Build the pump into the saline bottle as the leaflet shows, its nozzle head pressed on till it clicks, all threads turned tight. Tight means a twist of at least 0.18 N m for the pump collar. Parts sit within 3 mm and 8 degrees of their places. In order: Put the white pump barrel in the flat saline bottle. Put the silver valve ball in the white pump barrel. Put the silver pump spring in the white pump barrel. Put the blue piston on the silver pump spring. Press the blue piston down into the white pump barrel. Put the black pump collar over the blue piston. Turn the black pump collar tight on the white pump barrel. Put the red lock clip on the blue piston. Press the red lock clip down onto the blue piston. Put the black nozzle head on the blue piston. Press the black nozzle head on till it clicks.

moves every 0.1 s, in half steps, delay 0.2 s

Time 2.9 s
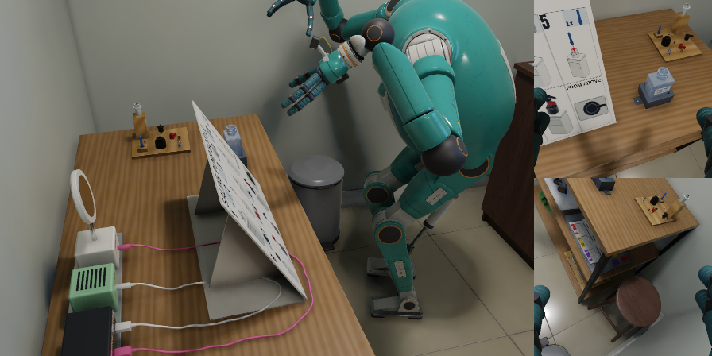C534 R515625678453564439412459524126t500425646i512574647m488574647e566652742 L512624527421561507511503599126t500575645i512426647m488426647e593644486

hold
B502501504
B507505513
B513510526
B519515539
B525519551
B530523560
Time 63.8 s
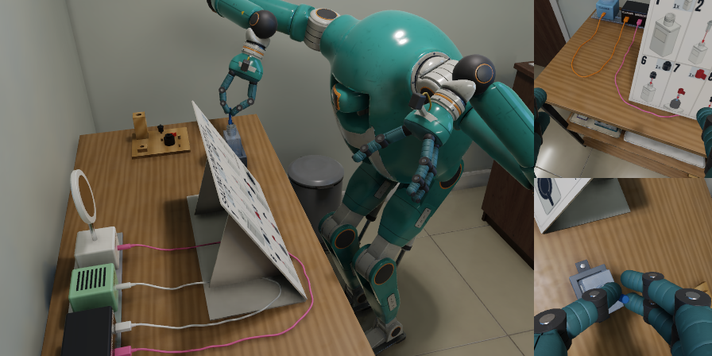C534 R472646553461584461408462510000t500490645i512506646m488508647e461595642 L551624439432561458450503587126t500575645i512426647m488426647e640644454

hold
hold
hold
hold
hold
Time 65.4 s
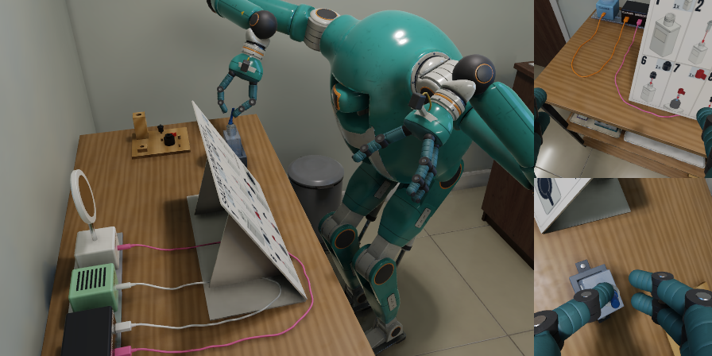C534 R472646552461584461408462510014t500483645i512514646m488515647e461595642 L551624439432561458450503586126t500575645i512426647m488426647e640644454

R500494500
R500486500
R500478500498500500500
R500472500494498498500
R500472502486496493500
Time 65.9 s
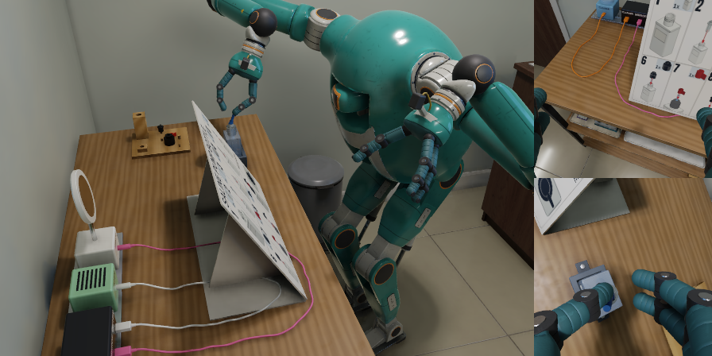C534 R472644552461584461408462510016t500483645i512516647m488516646e461595642 L550624439432561458450503586126t500575645i512426647m488426647e640644454

R502476502481496487500
R504482502475496483500
R506488502471494480500
R508496504469492478500
R510502503469492476500
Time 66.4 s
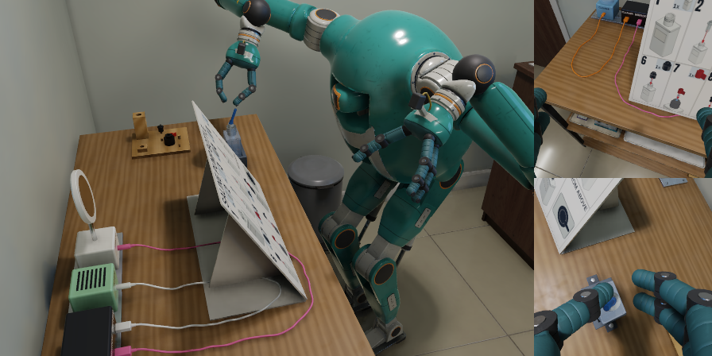C534 R472638552470580449405472512016t500483645i512516647m488516646e465595653 L551624439432561459450503587126t500575645i512426647m488426647e640644454

R510506503471494478500
R506508500475494481500
R504508500483494485500
R500506500488496491500
hold
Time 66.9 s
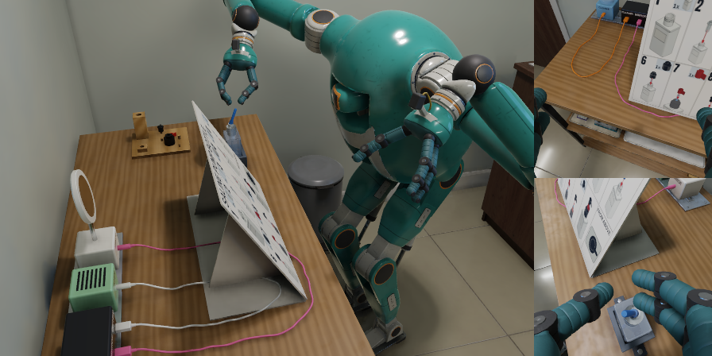C534 R475639552489568427401495511016t500483645i512516647m488516646e474598669 L551624439432561459450503587126t500575645i512426647m488426647e640644454

hold
hold
R502500500504502502500t500497500i500503500m500503500
R504500500510504505500
R504498500518508509500
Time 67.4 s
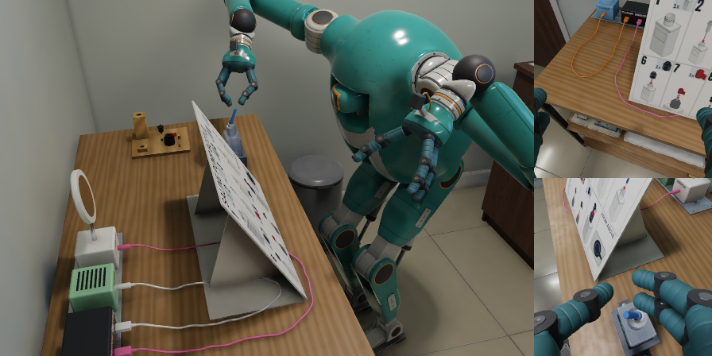C534 R475639552492564424400499510016t500483645i512516647m488516646e476598672 L551624439432561458450503586126t500575645i512426647m488426647e640644454

R504498500523512513500m500501500
R504496500527514517500e457512436
R504496500529514518500
R504500500529514518500e458504412
R504502500529514518500
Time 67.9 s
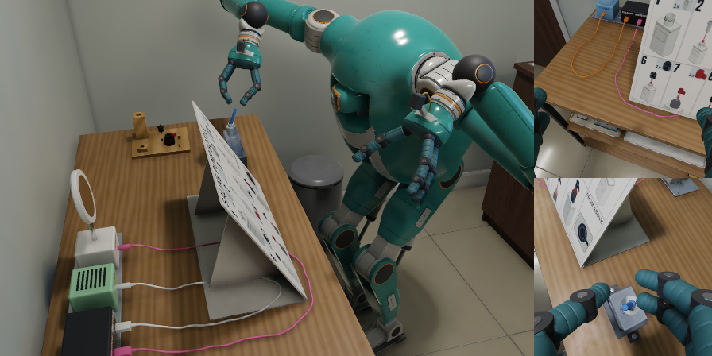C534 R476639553478576439403485517022t500480645i512519647m488519647e469599662 L551624439432561458450503586126t500575645i512426647m488426647e640644454

R504508500531516516500
R504510500531514516500
R504512498529514516500
R502510500527512513500
R502506500521510511500
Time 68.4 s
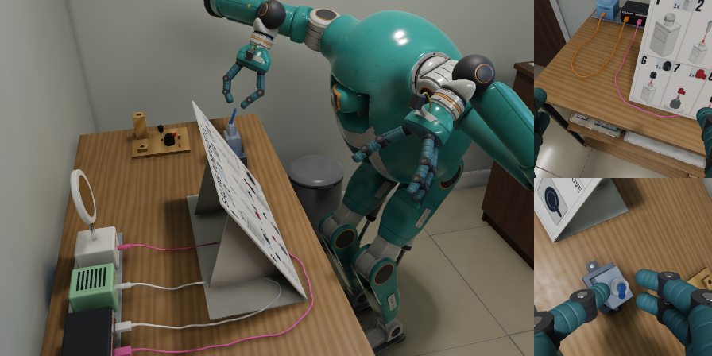C534 R477641554459585466409465522022t500480645i512519647m488519647e460597638 L550624439432561458450503586126t500575645i512426647m488426647e640644454

R502504500514506509500
hold
hold
hold
hold
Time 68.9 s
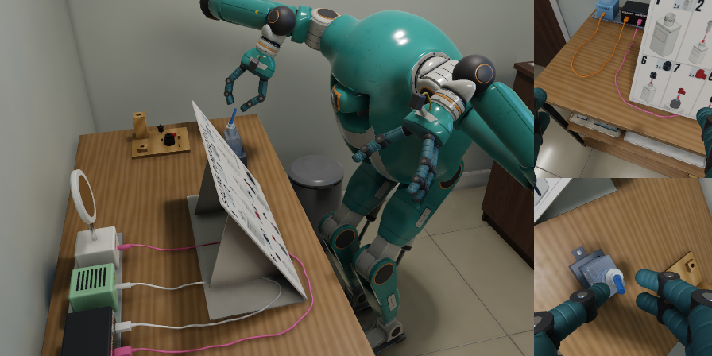C534 R477642554450585481414455522022t500480645i512519647m488519647e459595623 L551624439432561458450503586126t500575645i512426647m488426647e640644454

R498506500t500504500i500495500m500496500
R494514500t500505500i500494500m500495500
R492520498502500500500t500505500
R492520498t500505500i500494500m500495500
R492518498t500505500i500494500m500495500
R494514500t500505500i500494500m500495500
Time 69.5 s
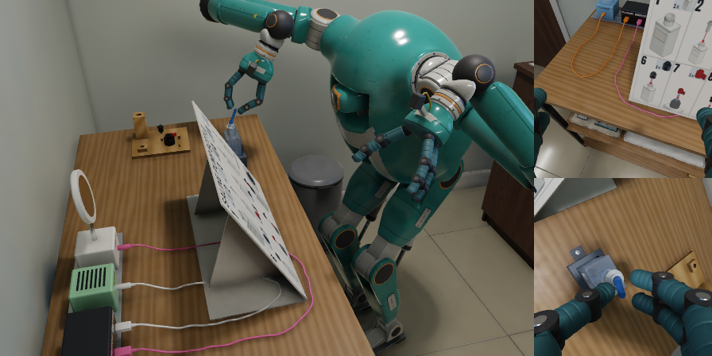C534 R476644554450585481414454522013t500484645i512514647m488515647e458596623 L550624439432561458450503587126t500575645i512426647m488426647e640644454

Rt500505500i500494500m500495500
R500502500t500505500i500494500m500495500
Rt500505500m500495500
Rt500502499i500498499m500498499
Rm500497498
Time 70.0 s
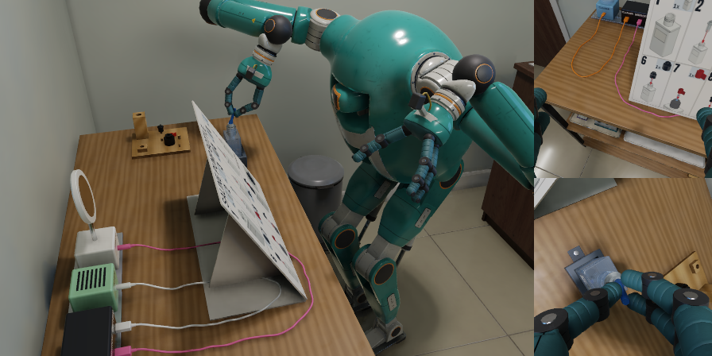C534 R475647554450585481414454522000t500491646i512506647m488509647e458598624 L551624439432561458450503586126t500575645i512426647m488426647e640644454

Ri500500499
Rt500504498i500498499m500495498
Rt500504499m500496499
hold
hold
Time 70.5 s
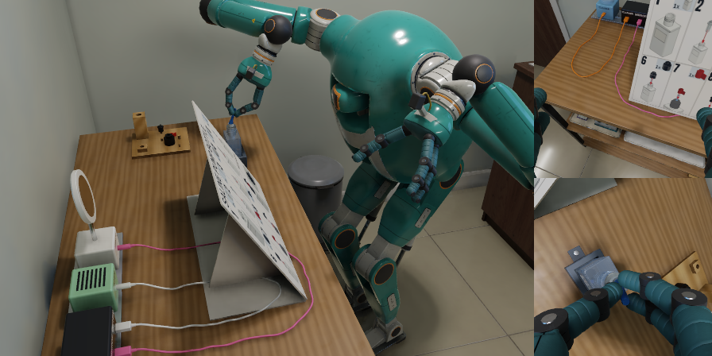C534 R475647554450585481414454522000t500491645i512504646m488509647e458598624 L551624439432561458450503586126t500575645i512426647m488426647e640644454

hold
R498500498502500496500
R494498496505500488500
R492496496507502482500
R490498497511500479500e502494506
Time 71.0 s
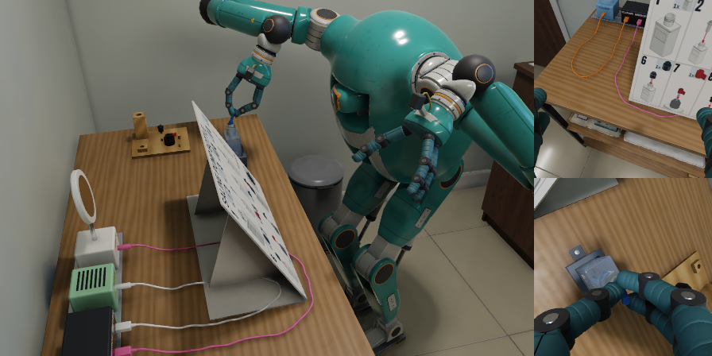C534 R475647553453586482413456521000t500492646i512503646m488509647e458598624 L551624439432561458450503586126t500575645i512426647m488426647e640644454

R488498495511500477500
R488498495511500475500
R490500495509500476500
R492502496509500480500
R494504498
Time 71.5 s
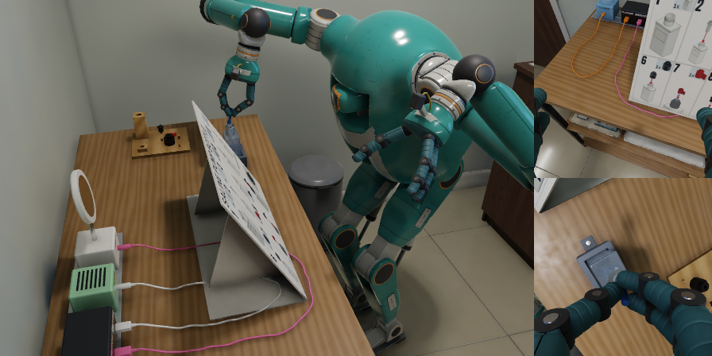C534 R472647552472596492405474518000t500492646i512503646m488509647e458598625 L551624439432561458450503586126t500575645i512426647m488426647e640644454

R496504498502500496500
hold
hold
hold
hold
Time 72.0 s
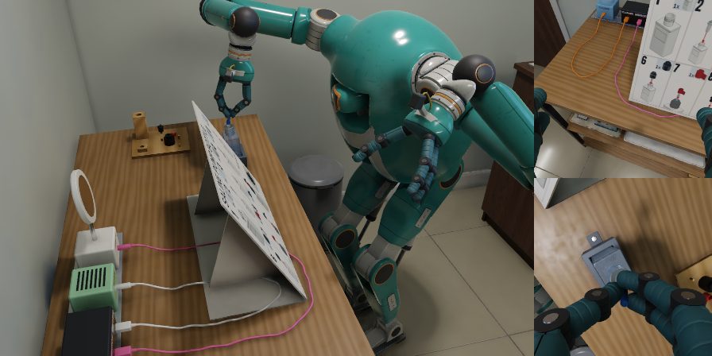C534 R472647552479598495403481518000t500492646i512503646m488509647e458599624 L551624439432561458450503586126t500575645i512426647m488426647e640644454

R500500500
R498500500
R498500500
R498498500
hold
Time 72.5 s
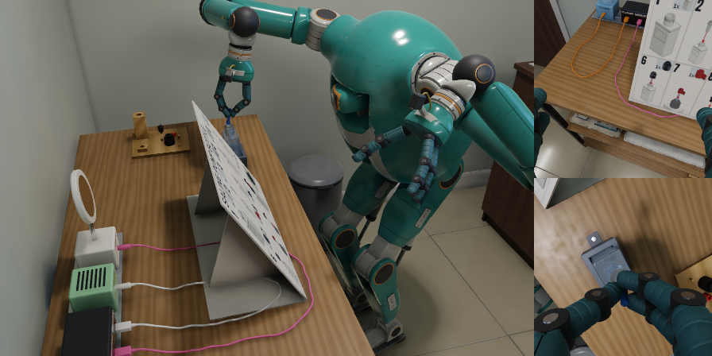C534 R471647552479598495403481518000t500492646i512503646m488509647e458599624 L551624439432561458450503587126t500575645i512426647m488426647e640644454

hold
hold
R500500500500500498500
R500500500502500494500
R498500500503500488500
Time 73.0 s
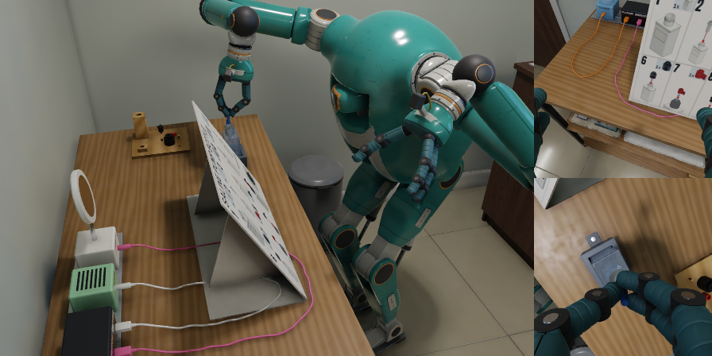C534 R471647552479598495403481518000t500492646i512503646m488509647e458599624 L551624439432561458450503586126t500575645i512426647m488426647e640644454

R498500500503500486500
R500500502505500486500
R500500500505500486500
R498500500503500488500
R500502500502500492500
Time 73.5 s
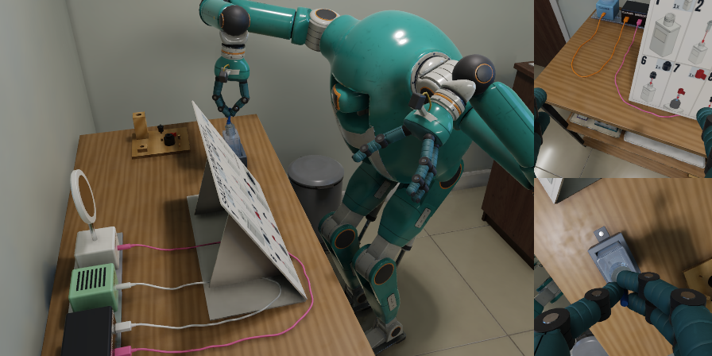C534 R471647552489599498402490517000t500492646i512503646m488509647e458600624 L550624439432561458450503587126t500575645i512426647m488426647e640644454

R500502500
hold
hold
R502500500500500504500
R504502502500500508500
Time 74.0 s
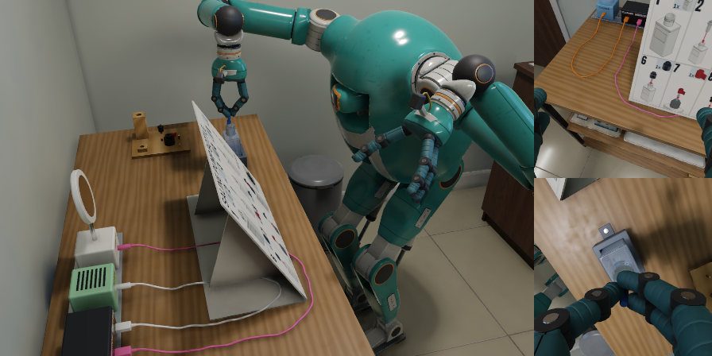C534 R471647552495600500402495517000t500492646i512503646m488509647e458601624 L551624439432561458450503586126t500575645i512426647m488426647e640644454

R508502502497500512500
R510502503497500514500
R512502503497500516500
R510502503497500516500
R508502502497502514500
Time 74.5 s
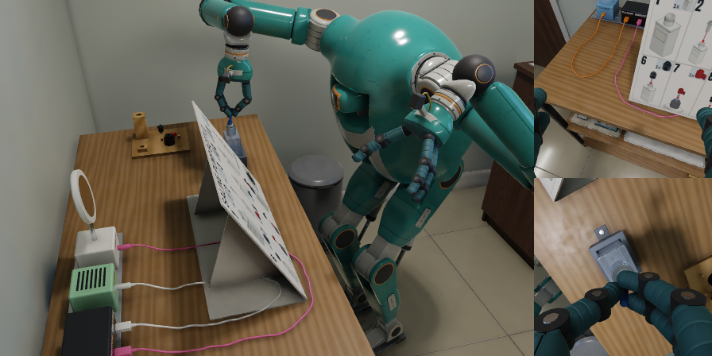C534 R473647553485599498403486517000t500492646i512503646m488509647e458600624 L551624439432561458450503586126t500575645i512426647m488426647e640644454

R506502502499502510500
R504500500
hold
hold
hold
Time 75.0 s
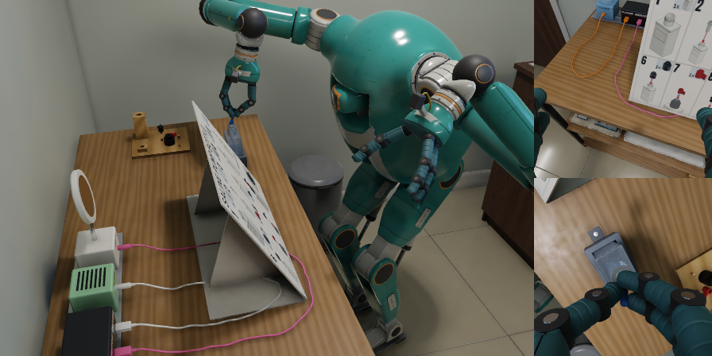C534 R474647553476597497404477518000t500492646i512503646m488509647e458598622 L551624439432561458450503586126t500575645i512426647m488426647e640644454

hold
hold
hold
hold
hold
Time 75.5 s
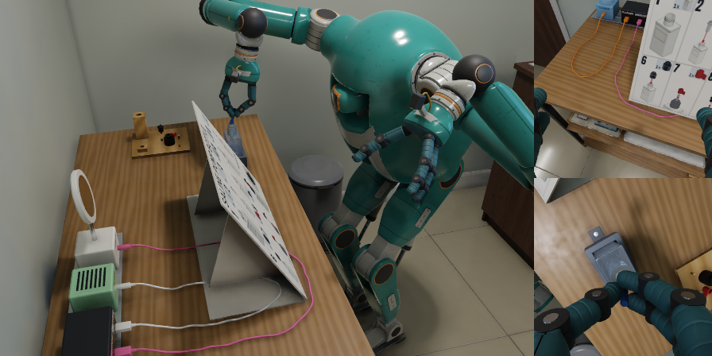C534 R474647553476597497404477518000t500492646i512503646m488509647e458598622 L551624439432561458450503586126t500575645i512426647m488426647e640644454

hold
Rt500502499m500497499
Rt500501500i500499500m500499500
Rt500499500i500502500m500501500
Rt500497500i500503500m500503500
Rt500496500i500505500m500504500
Rt500493499i500510500m500507499
Rt500487500i500516501m500512500
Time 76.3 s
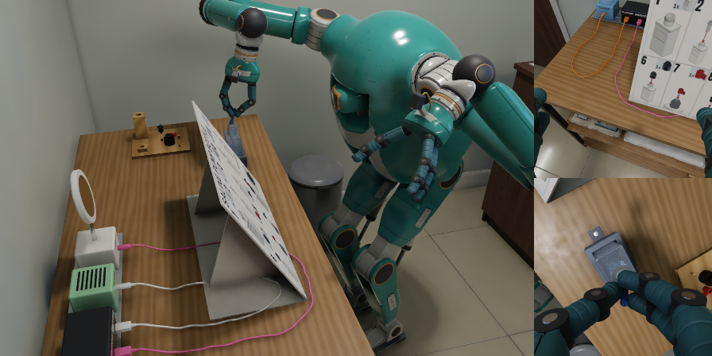C534 R474647553476597497404477518000t500491646i512503646m488510647e458598622 L551624439432561458450503587126t500575645i512426647m488426647e640644454

Rt500489500m500509500
Ri500510501m500506500
hold
hold
hold
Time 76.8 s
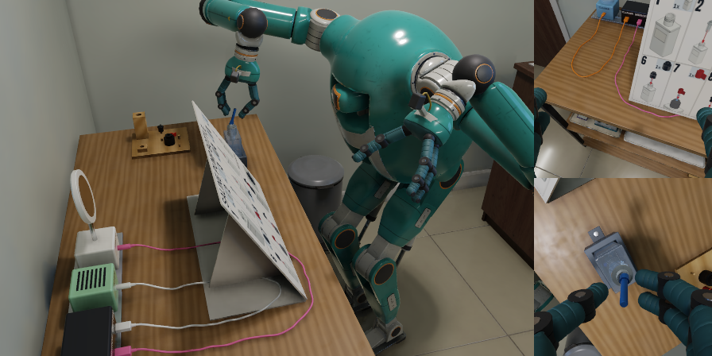C534 R474647553476597497404477518024t500478646i512519647m488521647e458598622 L551624439432561458450503586126t500575645i512426647m488426647e640644454

R500500500500496502500
R500502500498488502500
R500502502498476502500
R500500502498462502500e501498526
R502500502498450504500
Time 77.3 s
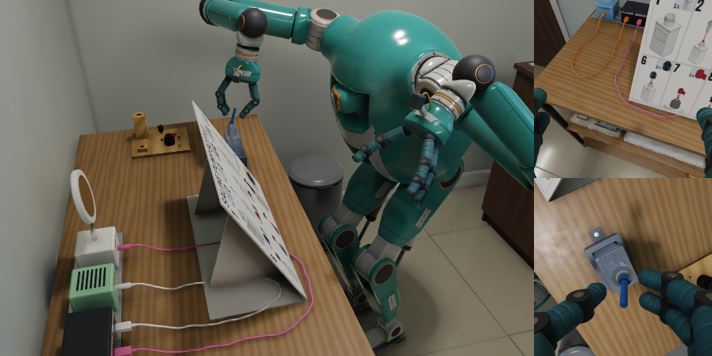C534 R474648553476597495404477512028t500477646i512522647m488522647e458599623 L551624439432561458450503587126t500575645i512426647m488426647e640644454

R502502502498444506500
R502502504496444508500
R502502504495444510500
R502502504495444512500
R500502502495444514500
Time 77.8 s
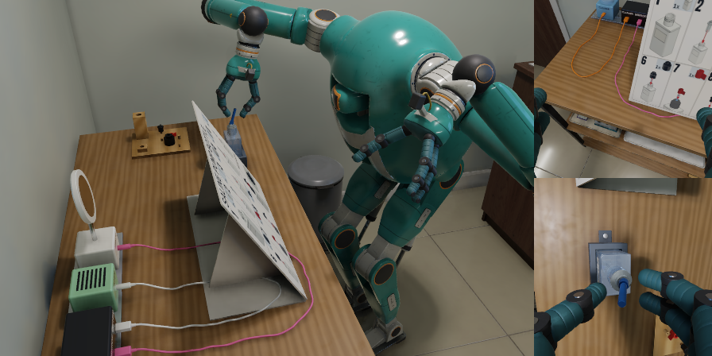C534 R475648553477595480410471467028t500477646i512522647m488522647e458600632 L550624439432561459450503587126t500575645i512426647m488426647e640644454

R500504502497446516500
R502504504497446518500
R502504504495446518500e512502545
R500504504495450518500
R500504504497458518500
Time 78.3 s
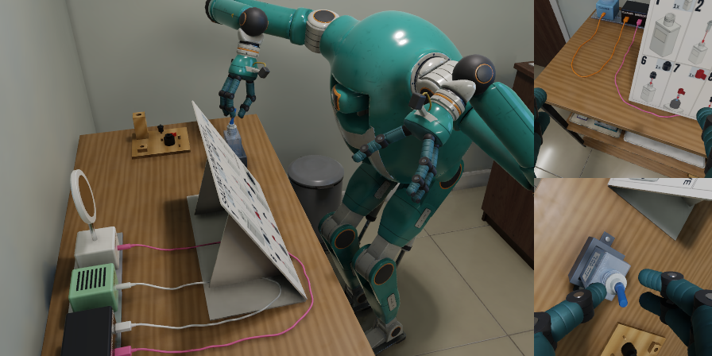C534 R475649554478591465444459428028t500477646i512522647m488522647e460603642 L550624439432561459450503587126t500575645i512426647m488426647e640644454

R500502502497470514500
R500502502498482508500
R500500502500492502500
R500500500
hold
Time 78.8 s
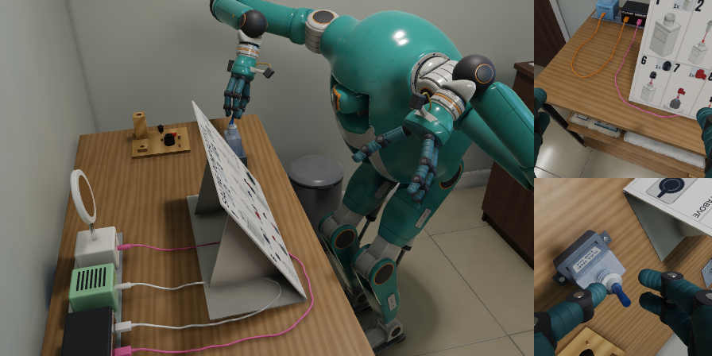C534 R475649554479587456473451417028t500477646i512522647m488522647e462603650 L551624439432561459450503587126t500575645i512426647m488426647e640644454

hold
R498504500500498500500t500506500i500494500m500494500
R498506500500494498500
R498510500500490498500t500506500
R496510498500488498500t500506500i500494500m500494500
R496510498502488498500t500506500i500494500m500494500
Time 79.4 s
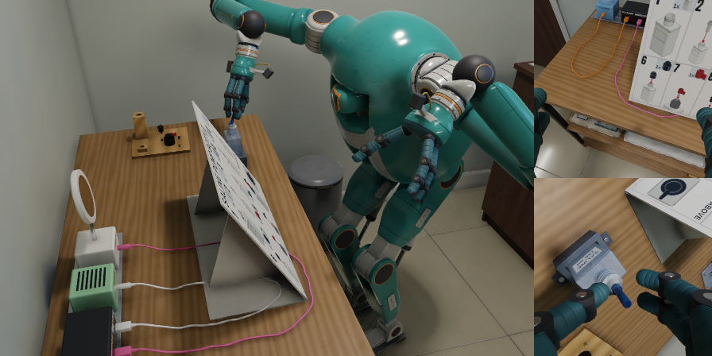C534 R475650554481587455474452416021t500480646i512518647m488519647e462604651 L551624439432561458450503586126t500575645i512426647m488426647e640644454

R498508500502492498500t500506500i500494500m500494500
R500504500t500506500i500494500m500494500
Rt500506500i500494500m500494500
Rt500506500i500494500m500494500
Rt500502499i500498499m500498499
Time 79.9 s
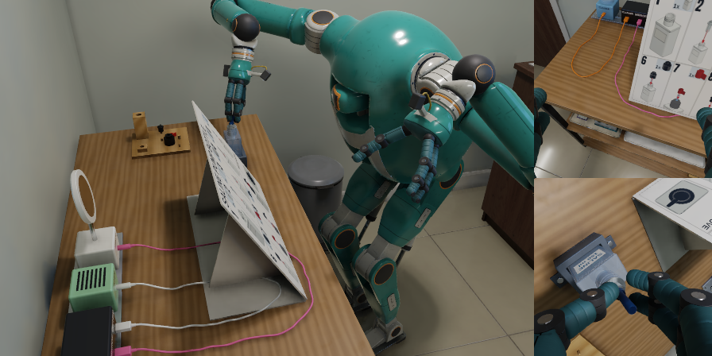C534 R475652554486588455481453414005t500489646i512510647m488511647e463605652 L550624439432561458450503587126t500575645i512426647m488426647e640644454

Rt500503498i500498499m500497498
hold
Rt500506498i500497499m500494498
hold
hold
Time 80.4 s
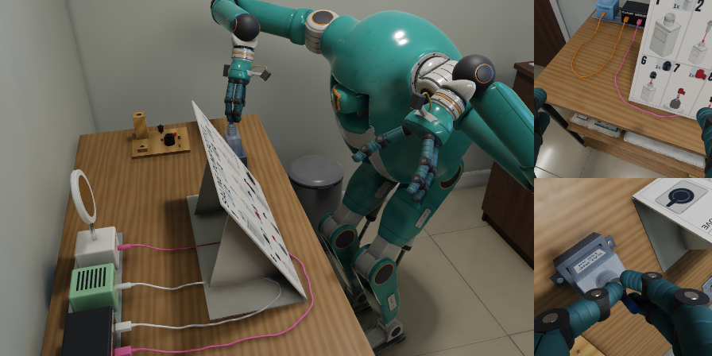C534 R475652554486588455481453414000t500492646i512506646m488509647e463605652 L550624439432561458450503586126t500575645i512426647m488426647e640644454

hold
hold
hold
hold
Rt500507497i500497498m500491496
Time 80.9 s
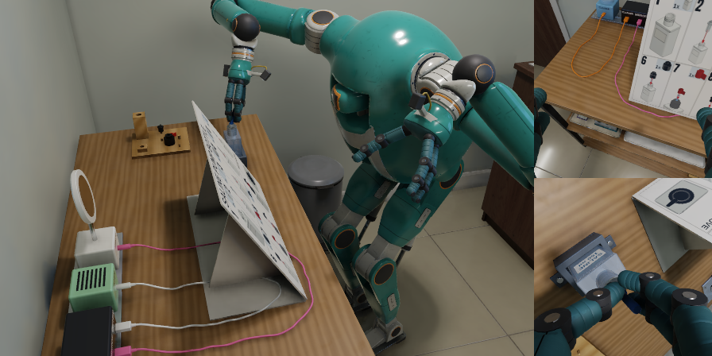C534 R475652554486588455481453414000t500493646i512504646m488509647e463605652 L551624439432561458450503586126t500575645i512426647m488426647e640644454

Rt500511495i500493497m500487495
R498500500500500496500t500513494i500492497m500486494
R498500500502500492500i500493497m500486494
R496498500505500488500
R496498500507500484500
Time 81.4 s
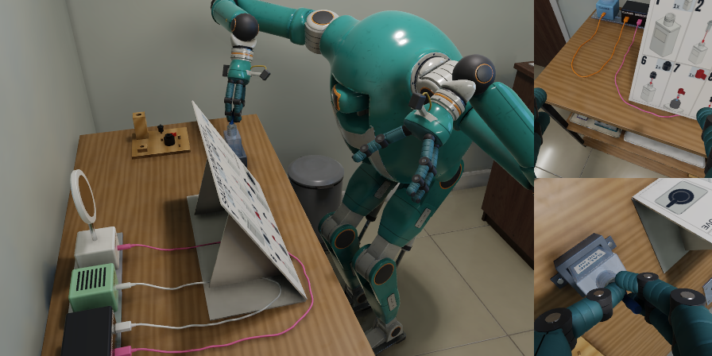C534 R475652554488589455480454414000t500494645i512501645m488509647e463605652 L551624439432561458450503587126t500575645i512426647m488426647e640644454

R496498500507500482500m500486494
R496498498507500482500
R496500498507500484500
R496500500505498484500
R496500500505500482500
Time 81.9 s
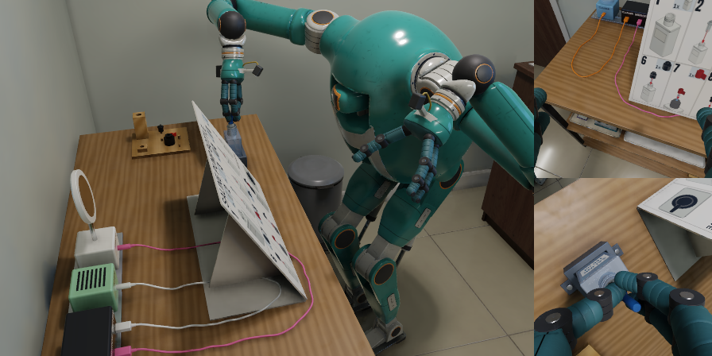C534 R474652554501592461473462411000t500494645i512501645m488509647e462606651 L551624439432561458450503586126t500575645i512426647m488426647e640644454

R496500498507500482500e496496492
R496500498507500486500
R498500498502500492500
R500500500500500496500
R498500500500500498500
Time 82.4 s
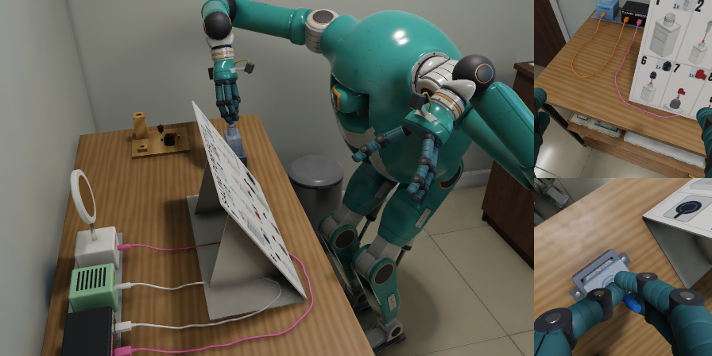C534 R473652554515593465469471409000t500494645i512501645m488509647e461606648 L550624439432561458450503586126t500575645i512426647m488426647e640644454

R498500500
hold
Rt500513494i500494497m500485493
R500502500t500513493i500493497m500484493
R500504500
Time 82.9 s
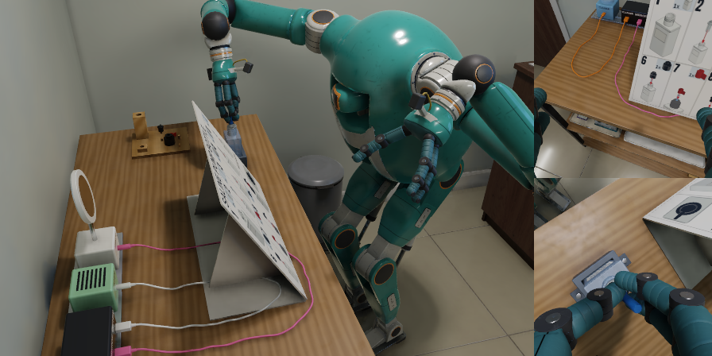C534 R473652554516592466469472409000t500494645i512501645m488509647e461606648 L551624439432561458450503586126t500575645i512426647m488426647e640644454

R500506500
R500508500
R500510500
R500512500
R500512500
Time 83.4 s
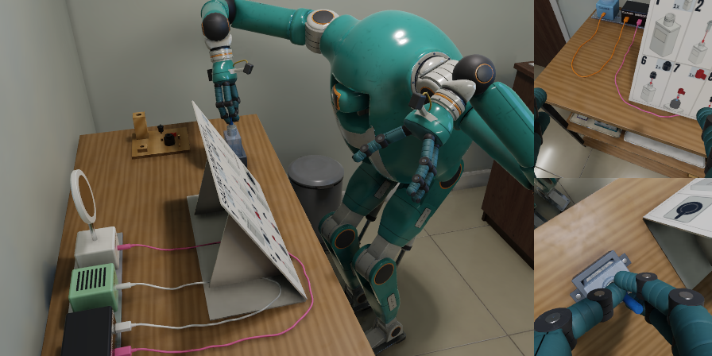C534 R473652554516592465469471409000t500494645i512501645m488509647e461606648 L551624439432561458450503587126t500575645i512426647m488426647e640644454

hold
R500510502
hold
hold
hold
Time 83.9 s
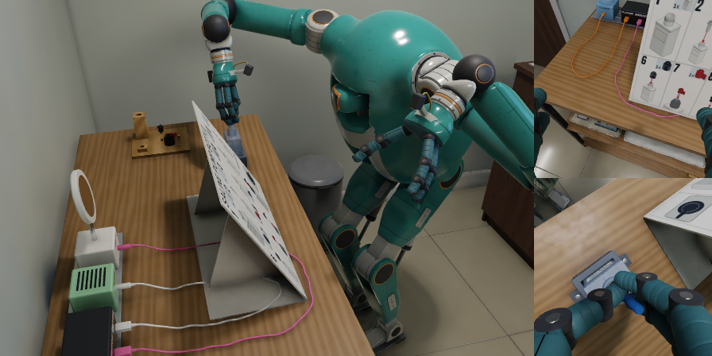C534 R473653554516592465469471410000t500495645i512501645m488509647e461607648 L551624439432561458450503587126t500575645i512426647m488426647e640644454

Rm500483492
hold
hold
hold
hold
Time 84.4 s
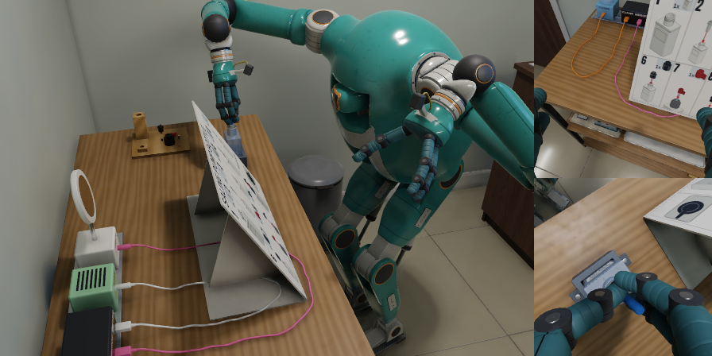C534 R473653554516592465469471410000t500495644i512501645m488509647e461607648 L551624439432561458450503586126t500575645i512426647m488426647e640644454

hold
Rt500511495m500482492
R500508500
R500506500
R500504500
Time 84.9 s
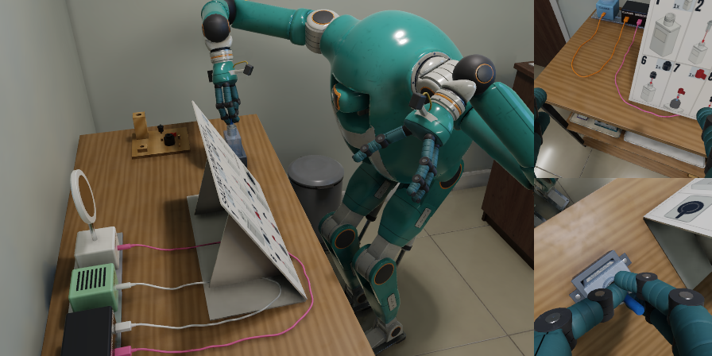C534 R473653554516592465469471410000t500495644i512501645m488509647e461607648 L551624439432561458450503586126t500575645i512426647m488426647e640644454

hold
R500504500
hold
hold
hold
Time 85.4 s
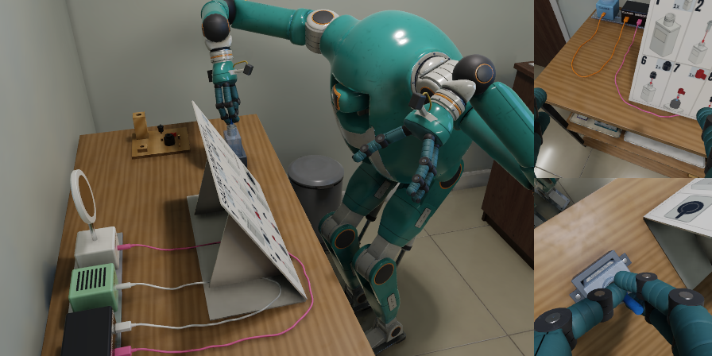C534 R473653554516592465469471409000t500494645i512501645m488509647e461607648 L551624439432561458450503586126t500575645i512426647m488426647e640644454

hold
hold
hold
hold
hold
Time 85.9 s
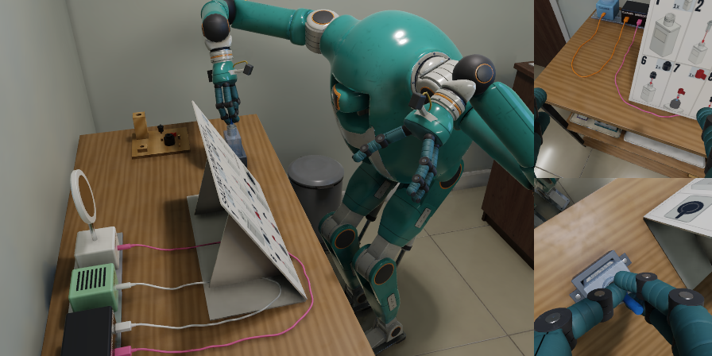C534 R473653553516592465469471409000t500494645i512501645m488509647e461607648 L551624439432561458450503587126t500575645i512426647m488426647e640644454

Rt500506497i500496498m500490496
Rt500501500i500499500m500499500
Rt500499500i500501500m500501500
Rt500497500i500503500m500503500
Rt500496500i500504499m500503499
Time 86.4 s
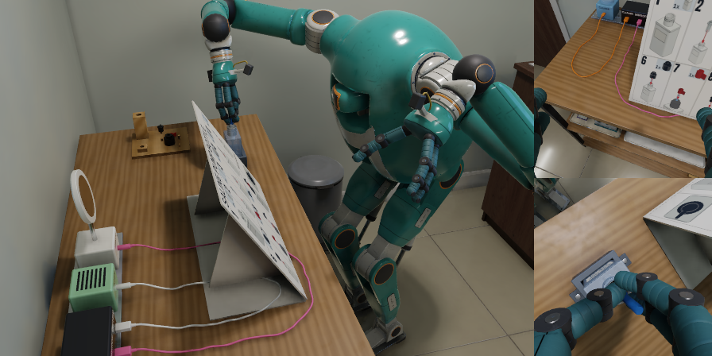C534 R473653553516592465469471409000t500494645i512501645m488510648e461607648 L551624439432561458450503587126t500575645i512426647m488426647e640644454

Rt500491500i500509500m500506499
Rt500487501i500511501m500507499
Rt500486502i500510502m500504500
Rt500490502m500501500
Rt500499501i500504501
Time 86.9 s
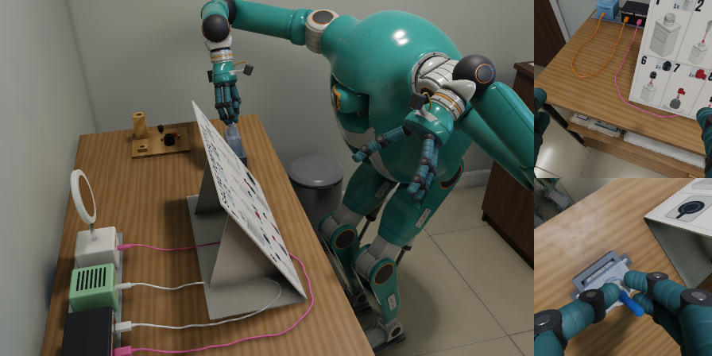C534 R473653554516592466469472409011t500486644i512511645m488516647e461607648 L551624439432561458450503586126t500575645i512426647m488426647e640644454

R500496500
R500490500t500503500
R500482500
R500474500
R500466502500504500500
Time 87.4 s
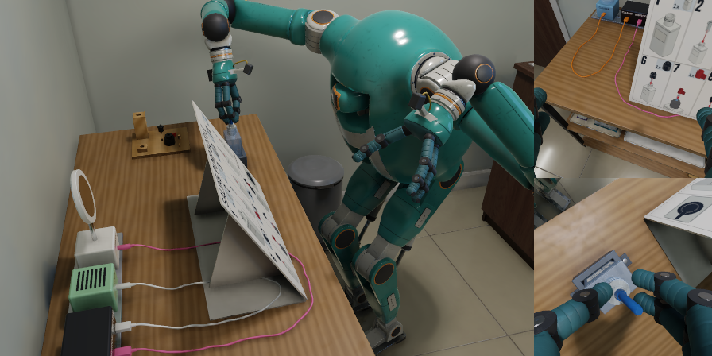C534 R473652554516592466469472409017t500482646i512516647m488516647e461607648 L551624439432561458450503586126t500575645i512426647m488426647e640644454

R500464502498512498500
R500466500492526492500
R502472500487544485500
R504480502483560481500
R506486502479572475500
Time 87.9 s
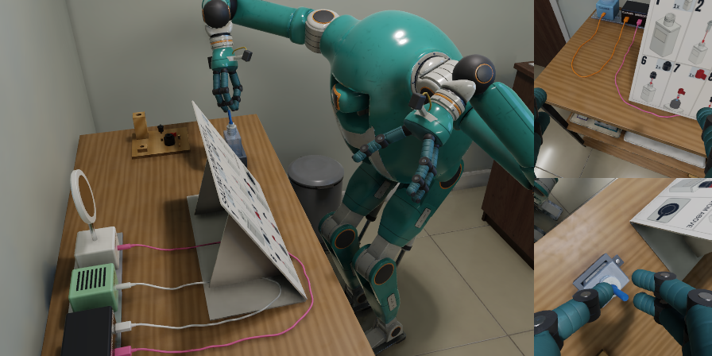C534 R473644554515591462459470414016t500483646i512516647m488516647e462603650 L551624439432561458450503587126t500575645i512426647m488426647e640644454

R506488500474576467500
R508494498470574462500
R508500498470570460500
R508504498472562461500
R506506498476550465500
